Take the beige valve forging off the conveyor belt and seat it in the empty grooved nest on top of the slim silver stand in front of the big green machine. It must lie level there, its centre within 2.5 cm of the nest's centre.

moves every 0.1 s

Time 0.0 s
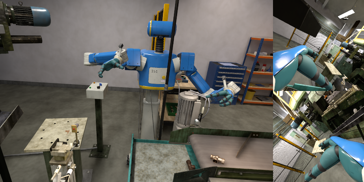C522 R468558459531515406408528474096t515488623i521606624m504606625e415564560 L610589450405524480483513598096t515512623i521394624m504394625e657626554

R500499502 L500499501
B498503497
B494510488
B488520476
B483530465
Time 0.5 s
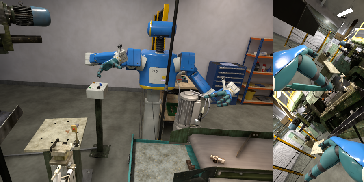C522 R465559463527515405407529478096t515488623i521606624m504606625e417564567 L607590450405525484486513598096t515512623i521394624m504394625e659626553

R509494506 B478540455
B474548445
B470555438
L507499502 B468558434
B467561430
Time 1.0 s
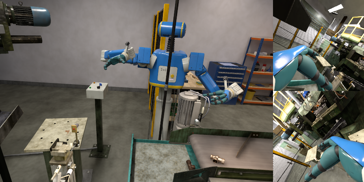C522 R469558501506514401404528499096t515488623i521606624m504606625e439564605 L604589455403524505508513599096t515512623i521394624m504394625e673626545

B468560430
B469558433
B471554437
B473549443
B477541452
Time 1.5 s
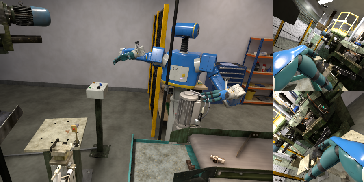C522 R477557532485514402406528519096t515488623i521606624m504606625e474564646 L599589460406524525529513595096t515512623i521394624m504394625e687626532

B482532463
B487522474
B493511486
hold
hold
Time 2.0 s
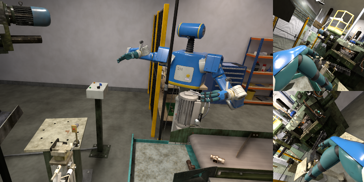C522 R482558544477515404408528527096t515488623i521606624m504606625e488564658 L598589462409524533537513592096t515512623i521394624m504394625e691626526

hold
hold
hold
hold
hold
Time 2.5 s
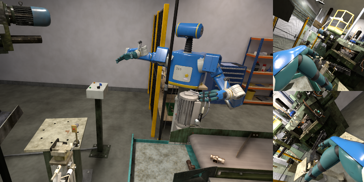C522 R481558544477515404408528526096t515488623i521606624m504606625e488564657 L597589462409524533537513592096t515512623i521394624m504394625e691626527

hold
hold
hold
L501500501t500499500i500501500m500501500
L508510498498500496500t500492501i500509501m500506500
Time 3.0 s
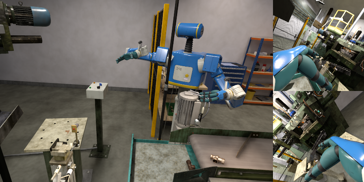C522 R480558544477515404408528526096t515488623i521606624m504606625e488564657 L597590462409525533537513592096t515511623i521396625m504395625e691626527

L516522493496500492500t500489503i500508502
L523533489495500488500t500494501i500505501
L527540486494499487500t500496500i500503500m500505500
L529544485493499486500t500499499m500505500
L529545485493500485500t500496500i500503500m500503500
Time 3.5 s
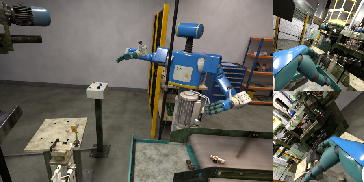C522 R481558544477515404408528526096t515488623i521606624m504606625e488564657 L609608456415545529538514591082t515501625i521405626m504403625e697625529

L529545485493500484500t500482501i500512501m500507500
L528546485493500484500t500496500i500502500m500502500
L528547485494499486500t500506499i500496499m500499500
L528546484495499489500
L529548484496499491500
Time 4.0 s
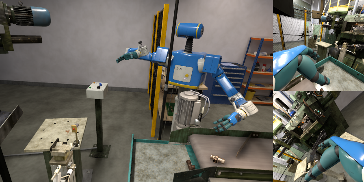C522 R481558544477515404408528526096t515488623i521606624m504606625e488564657 L622632447428565523541514590080t515500625i521406625m504405625e701624531

L528548485496500492500
L528548485497500493500
L527547485497500493500
L526546485497499493500
L524543486497499494500
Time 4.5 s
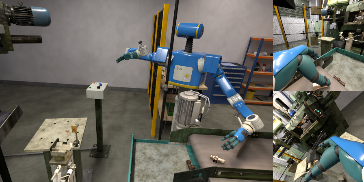C522 R481558544477515404408528526096t515488623i521606624m504606625e488564657 L636656440436574519543514589082t515502624i521405625m504404625e698625531

L521536488498500495500
L517528491498500495500
L510516495
L504506499
hold
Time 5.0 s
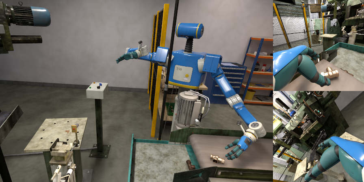C522 R481558544477515404408528526096t515488623i521606624m504606625e488564657 L641666436439578518543514589082t515502624i521405625m504404625e695625529

hold
hold
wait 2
L501497501
hold
hold
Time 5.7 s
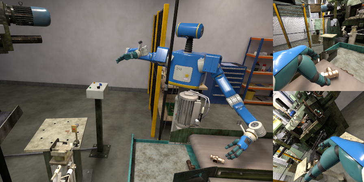C522 R481558544477515404408528526096t515488623i521606624m504606625e488564657 L641666436439578518543514589082t515502624i521405625m504404625e695625529

hold
L492512504500499500500t500495500i500506500m500505500
L483526507500498500500
L477535509500498500500t500495500i500505500m500505500
L478532508t500497500i500502500m500501500
L481526506t500490500i500507500m500503500
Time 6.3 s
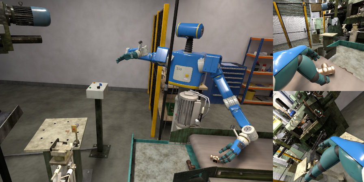C522 R481558544477515404408528526096t515488623i521606624m504606625e488564657 L634677438439578516542514590070t515496624i521411625m504410625e690630531

L486520505t500497500i500503500m500501500
L492511503t500501500i500499500m500502500
hold
hold
Li500499500
hold
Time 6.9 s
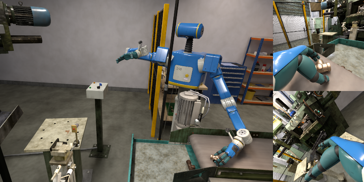C522 R481558544477515404408528526096t515488623i521606624m504606625e488564657 L630683440439578516541514590067t515494625i521412625m504412625e686632531

Lt500489500i500512500m500512500
hold
Lt500489500i500512500m500512500
Lt500490500i500512500m500512500
Lt500490500i500511500m500511500
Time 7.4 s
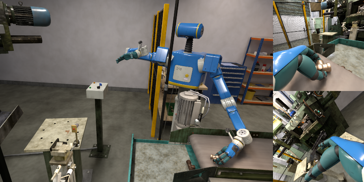C522 R481558544477515404408528526096t515488623i521606624m504606625e488564657 L630683439439578516541514590037t516481625i521429626m504427626e686632531

Lt500494500i500502500m500498500
Lt500489497i500505498m500503498
Lt502476493i499513495m500508496
Lt503468489i499521493m500514495
Lt502471490i500517495
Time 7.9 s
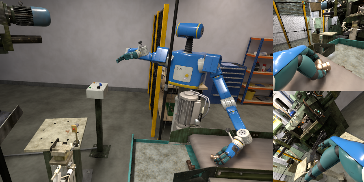C522 R481558544477515404408528526096t515488623i521606624m504606625e488564657 L630683440439578516541514590032t516477624i520433624m504427625e686632531

L500492501t502469489i500519494m500516495
L500482501
L501469502
L501458502
L499450506500499500500
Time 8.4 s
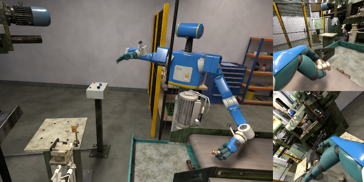C522 R481558544477515404408528526096t515488623i521606624m504606625e488564657 L630671440439578516541514590032t515477624i521433624m504428625e690630532

L493444512500498501500
L488444520500497501500
L484446526500496501500
L481448531500495500500
L479449533500494500500
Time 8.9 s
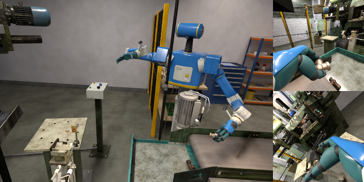C522 R481558544477515404408528526096t515488623i521606624m504606625e488564657 L623646450438578512535514593032t515477624i520433624m504428625e701628537

L479449533500494500500
L479449533500495501500
L479449533500495501500
L480450533501495501500
L480449533501494500500
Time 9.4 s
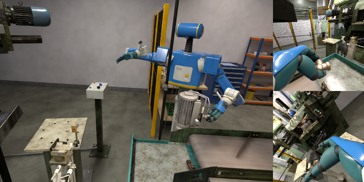C522 R481558544477515404408528526096t515488623i521606624m504606625e488564657 L613623465437578506526514596032t515477624i520433624m504428625e704626539

L480449533500494500500
L479450532500495500500
L481454531500495500500
L483458527500496500500
L486464523500496500500
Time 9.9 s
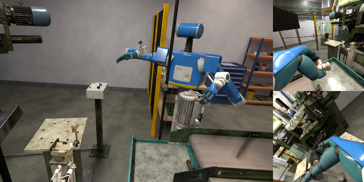C522 R481558544477515404408528526096t515488623i521606624m504606625e488564657 L604602479437578500517514597032t515477624i520433624m504428625e699623529

L490474517
L496485509
hold
L502498501
hold
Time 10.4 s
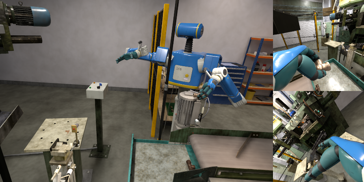C522 R481558544477515404408528526096t515488623i521606624m504606625e488564657 L602597482437578499516514598032t515477624i520433624m504428625e696620524

hold
hold
B498499499
B491495497
B480488494
B470482491
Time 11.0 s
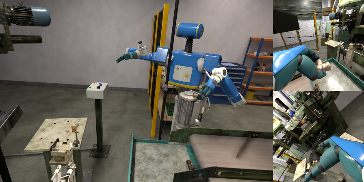C522 R480558547476515404408528528096t515488623i521606624m504606625e488564663 L602598484437578501517513598032t515477624i520433624m504428625e695620528

B461477488
B453472485
B447468483
B443467482
B441466481
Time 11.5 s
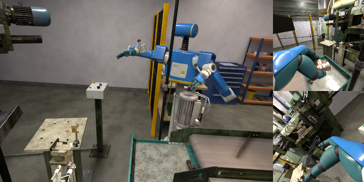C522 R477558586471515405410528532096t515488623i521606624m504606625e491564699 L594597517437578503522514596032t515477624i520433624m504428625e690620552

B441466481
B444467482
B448470484
B454473486
B462478488
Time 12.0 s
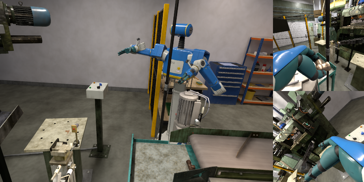C522 R476558629465514407412528538096t515488623i521606624m504606625e497564739 L589597552438578507528514595032t515477624i520433624m504428625e687620581

B472483491
B482489494
L502501494 B493495496
B502496492
B511490481
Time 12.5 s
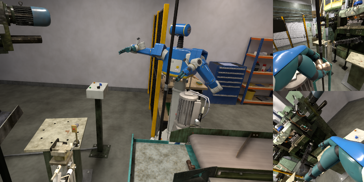C522 R475558642463514408413528540096t515488623i521606624m504606625e499565751 L586597562438578509531514594032t515477624i520433624m504428625e685620589

B518482468
B524475455
B529468443
B533462433
B536459427
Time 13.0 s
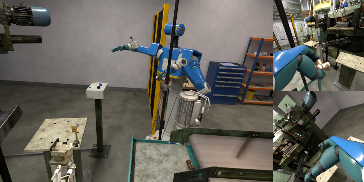C522 R450558666447515416421528555096t515488623i521606624m504606625e493564774 L545597569440577520546514588032t515477624i520433624m504428625e646620580

B539457423
B539458422
B538458423
B535461428
B532464434
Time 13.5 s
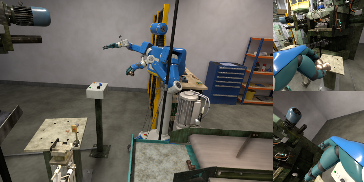C522 R418558718427515434439528574096t515488623i521606624m504606625e489564808 L483597598448578535569513572032t515477624i520433624m504428625e585620580

B527470444
B521477457
B515484470
B508492484
B505500494
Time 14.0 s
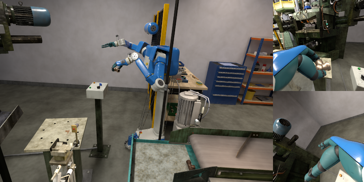C522 R408559749418515444450529582096t515488623i521606624m504606625e491564825 L456597620454578542578514561032t515477624i520433624m504428625e555620586

B506509497
B511518495
B517527492
L498501495501500500500 B523535489
L497501496 B528542487
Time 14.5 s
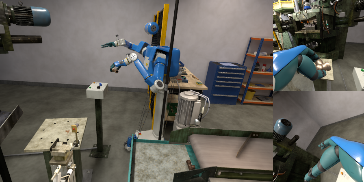C522 R408558740417514447452528583096t515488623i521606624m504606625e489565814 L452597610454578543579514559032t515477624i520433624m504428625e549621575

B532548484
B535552483
B538556482
B540558481
B540558480
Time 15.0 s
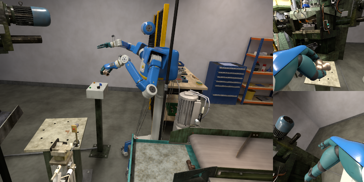C522 R399558717414515452457528586096t515488623i521606624m504606625e486564788 L435597585457577546583514554032t515477624i520433624m504428625e530621545

B539558481
B537556482
Li500517495 B534551483
B531546485
B527541487
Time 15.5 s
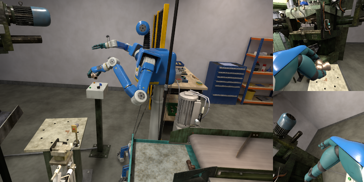C522 R389558694411515458463528589096t515488623i521606624m504606625e482564761 L417597561460577549586513549032t515477624i521433625m504428625e509621516

B522533489
B517524492
B511515495
B504507498
hold
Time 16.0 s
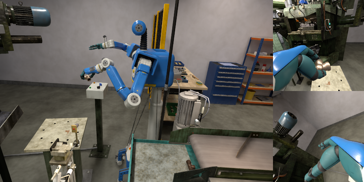C522 R384558685410515460465528589096t515488623i521606624m504606625e480564751 L408598551461577550587513547032t515477624i521433625m504428625e499620504

hold
hold
hold
hold
hold
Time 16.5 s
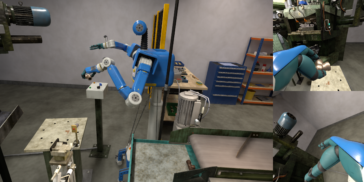C522 R385558688410515460465528589096t515488623i521606624m504606625e479564750 L409597553461578550587514547032t515477624i521433625m504428625e500621504

hold
hold
hold
hold
L503501486500496500500
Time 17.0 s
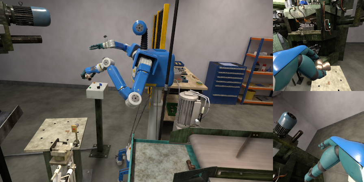C522 R385558687410515460465528589096t515488623i521606624m504606625e479564750 L409597553461577550587514547032t515477624i521433625m504428625e500621504

L503505470501492499500
L505508455501488498500
L506509449501487498500
L507510444501485498500
L507511443501485499500
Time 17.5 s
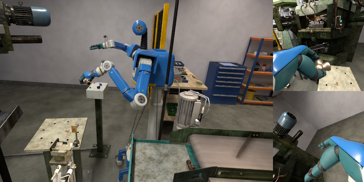C522 R385558687410515460465528589096t515488623i521606624m504606625e479564750 L410601533455578544578511562032t515477624i521433625m504428625e511622503

L507511443501484499500
L506511443501484498500
L505511444502484498500
L505511443501484498500
L506511443501485498500
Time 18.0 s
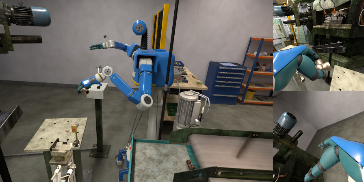C522 R385558687410515460465528589096t515488623i521606624m504606625e479564750 L412608505447578533560507580032t515477624i521433625m504428625e519623503

L506510443501485498500
L506511443501484498500
L506511444501484498500e502496497
L506510444501484498500e500495496
L506510444501484498500e497495495
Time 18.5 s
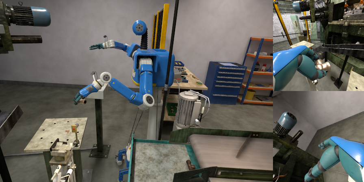C522 R385558687410515460465528589096t515488623i521606624m504606625e479564750 L414614477443579521538503593032t515477624i521433625m504428625e521622502

L505510443501484498500e493495495
L505510443500484498500
L505510443500484498500
L505511445501484499500
L505511445501485499500
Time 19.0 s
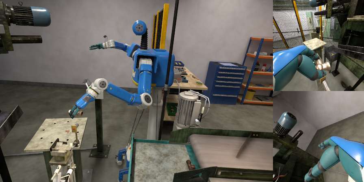C522 R385558687410515460465528589096t515488623i521606624m504606625e479564750 L416619451442581509515500599032t515477624i521433625m504428625e517619500

L505513445501485498500
L505515446500490499500
L505518448
L505519452499498500500e487485492
L505517457499499500500
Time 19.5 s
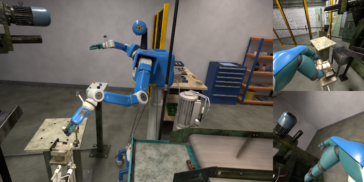C522 R385558687410515460465528589096t515488623i521606624m504606625e479564750 L417629422443582501499498600032t515477624i521433625m504428625e509614497

L504514466
L503510474
L501504486
hold
hold
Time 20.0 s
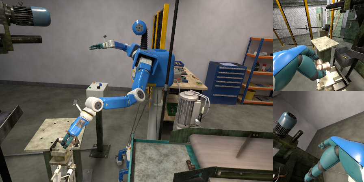C522 R385558687410515460465528589096t515488623i521606624m504606625e479564750 L418635411443582500499499600032t515477624i521433625m504428625e504609495

hold
L502497502
hold
hold
L501497503
hold
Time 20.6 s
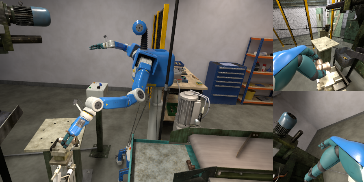C522 R385558687410515460465528589096t515488623i521606624m504606625e479564750 L418635411443582500498499600032t515477624i521433625m504428625e504609495

hold
hold
L496503504501500499500
L490509506
L488514507502499498500
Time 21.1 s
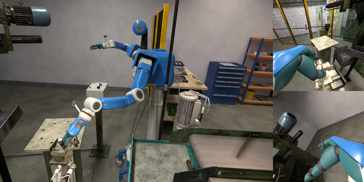C522 R385558687410515460465528589096t515488623i521606624m504606625e479564750 L416638412443582501498498600032t515477624i521433625m504428625e502609496

L490514506
L495513504
L499512503
L502509501500500500500
L502507502
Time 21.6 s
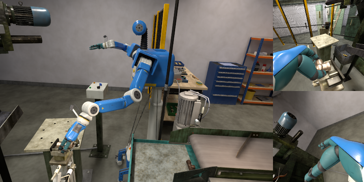C522 R385558687410515460465528589096t515488623i521606624m504606625e479564750 L413645413445583501497497600032t515477624i521433625m504428625e499610497

hold
L501501502
hold
hold
hold
Lt501484496i500509498m500508498
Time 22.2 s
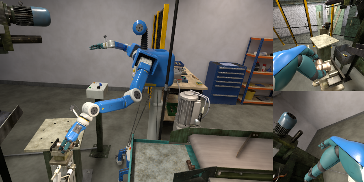C522 R385558687410515460465528589096t515488623i521606624m504606625e479564750 L413645413444583501497498600032t515478624i521433625m504428625e499611497

Lt500499500i500501500m500501500
Lt500502500i500498500m500498500
Lt500503500i500495500m500495500
Lt500509499i500486500m500489500
Lt500516499i500478500m500482500
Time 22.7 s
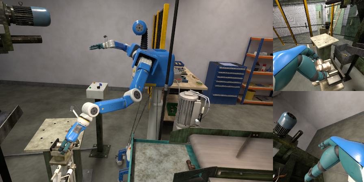C522 R385558687410515460465528589096t515488623i521606624m504606625e479564750 L413646413445583501497497600049t515485624i521424625m504419625e499611497

Lt500512500i500485500m500489500
Lt500506500m500496500
Lm500501500
Lt500499500
L501493501m500501500
L501484501
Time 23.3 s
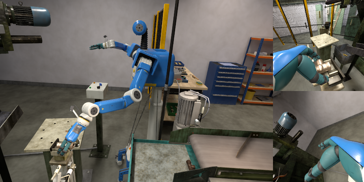C522 R385558687410515460465528589096t515488623i521606624m504606625e479564750 L413645413445583501497497600066t515494624i521413625m504412625e499611497

L503474502
L509467506
L518464512
L529465520
L536469524
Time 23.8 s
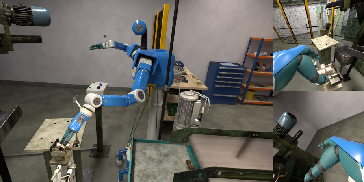C522 R385558687410515460465528589096t515488623i521606624m504606625e479564750 L419631417445583501497497600066t515494624i521412625m504412625e507611496

L538472525
L533475523
L528479520e529502500
L519485514
L510492507
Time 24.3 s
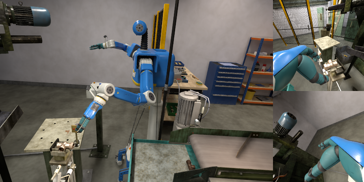C522 R385558687410515460465528589096t515488623i521606624m504606625e479564750 L433621427444583501497497600066t515494624i521412625m504412625e523614496

hold
L501499501
hold
hold
hold
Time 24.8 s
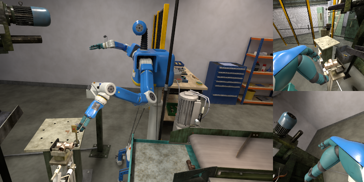C522 R385558687410515460465528589096t515488623i521606624m504606625e479564750 L434621427445583501497497600066t515494624i521412625m504412625e523614496

hold
hold
hold
hold
hold
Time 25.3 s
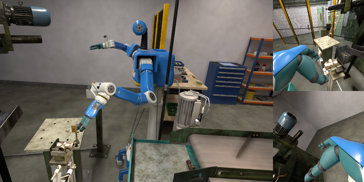C522 R385558687410515460465528589096t515488623i521606624m504606625e479564750 L434621427445583501497497600066t515494624i521412625m504412625e523614496

done
